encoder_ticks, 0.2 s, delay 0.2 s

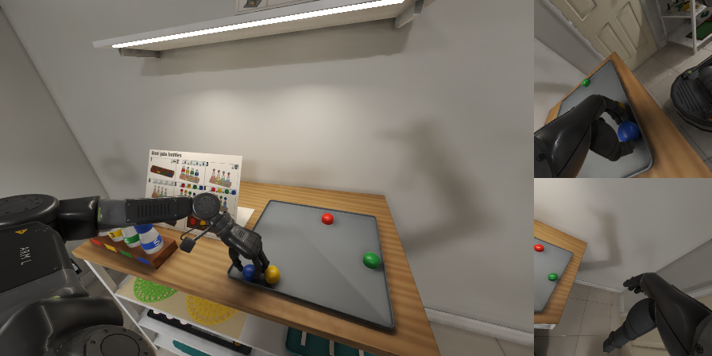R joints 123 35 -60 97 83 -115 58, 447 -158 408, 0 0 -100, 100 0 0, 96, tips 15 -12 123, 21 106 124, 4 106 125, -13 107 122, -28 104 102. L joints 39 98 -47 119 123 -51 -62, 335 345 29, 1 -1 -100, -36 93 -1, 35, tips 15 -21 125, 24 -70 125, 6 -71 125, -10 -40 65, -21 -39 59. Torso joints 218. Base. Camera 121 60 511, 65 58 -49, 63 -77 -7
3445,2446,1370,3151,2996,741,2710,96,15,-12,123,21,106,124,4,106,125,-13,107,122,-28,104,102,2492,3163,1510,3404,3444,1472,1348,35,15,-21,125,24,-70,125,6,-71,125,-10,-40,65,-21,-39,59,218,0,0,2048

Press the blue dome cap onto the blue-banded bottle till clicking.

3445,2445,1370,3149,2996,741,2709,96,15,-12,123,21,106,124,4,106,125,-13,107,122,-28,104,102,2489,3158,1511,3404,3431,1468,1359,18,18,-54,113,22,-52,120,6,-56,119,-10,-40,60,-20,-39,55,218,0,0,2048
